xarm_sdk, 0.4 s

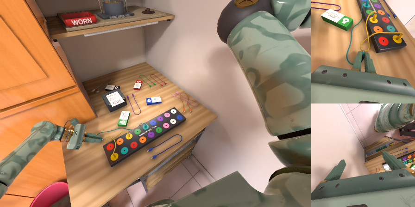R 142 -489 380, 0 0 -100, 0 100 0, 110. L 503 154 20, -11 -76 -64, -99 16 -2, 11. Base. Head -20 47. Camera 136 -27 589, 64 -24 -73, -34 -94 0
right.set_servo_cartesian([141.7, -489.2, 379.9, 180.0, -0.1, -180.0])
right.set_gripper_position(850)
left.set_servo_cartesian([503.0, 153.6, 20.1, -178.5, -50.3, -100.3])
left.set_gripper_position(82)
base.move(0.0, 0.0, 0.0)
head.move(-20.1, 46.8)

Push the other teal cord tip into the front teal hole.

right.set_servo_cartesian([141.4, -489.5, 380.1, 180.0, 0.0, -180.0])
left.set_servo_cartesian([496.0, 143.7, 56.6, -171.3, -37.9, -120.1])
left.set_gripper_position(3)
